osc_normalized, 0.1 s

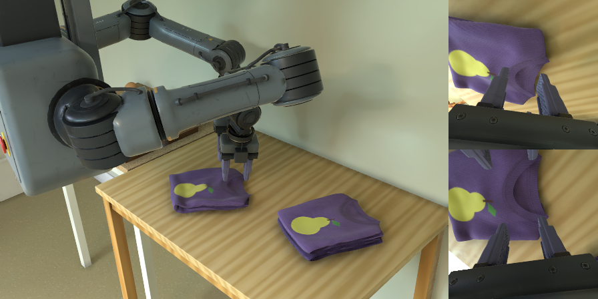R 438 -13 86, -1 22 -97, 90 -42 -11, 46. L 481 82 85, -19 -15 -97, 90 -42 -11, 45. Base. Camera -162 -980 777, 45 76 -47, 85 -53 -5

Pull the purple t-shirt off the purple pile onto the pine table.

[0.027, -0.010, -0.027, 0.009, 0.010, 0.001, 0.01, 0.025, -0.013, -0.029, 0.002, 0.011, -0.006, 0.03, 0.000, 0.000, 0.000]
